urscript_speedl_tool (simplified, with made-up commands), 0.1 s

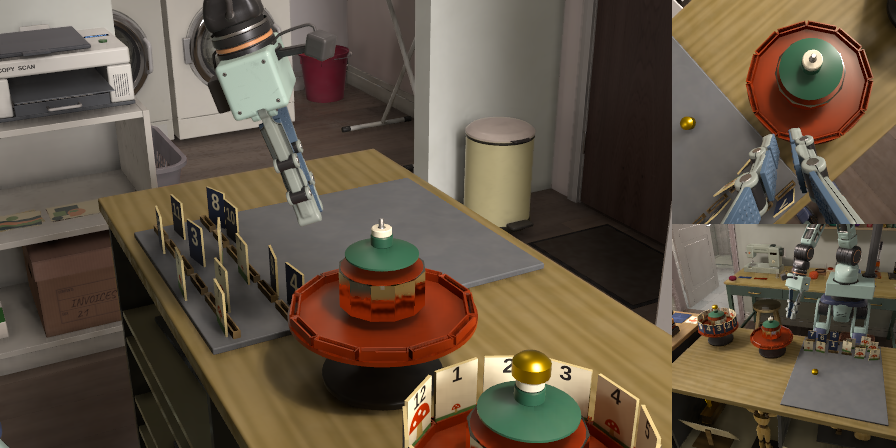R -44 386 939, 30 95 -1, -5 0 -100, 16. Base. Camera 582, -1 40 92, 100 3 0

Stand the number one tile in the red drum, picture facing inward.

speedl(in_tool([-0.091, -0.097, 0.032, -0.20, -0.22, 0.62]), a=5)
rq_move(226)
set_base([0.000, 0.000, 0.00])
